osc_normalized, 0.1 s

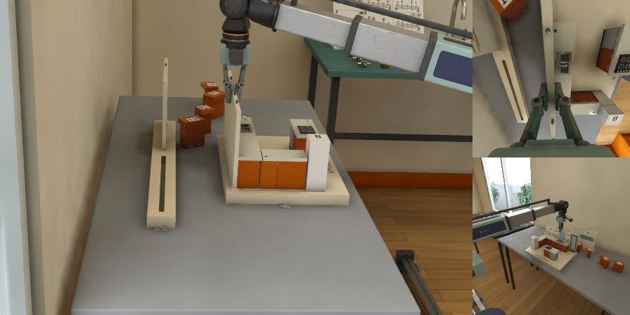R 761 -238 168, -1 0 -100, -100 -1 1, 10. Camera 896 1551 717, -8 -93 -37, -100 6 5

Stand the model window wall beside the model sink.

[0.001, 0.001, -0.007, 0.004, -0.003, 0.000, 0.46]
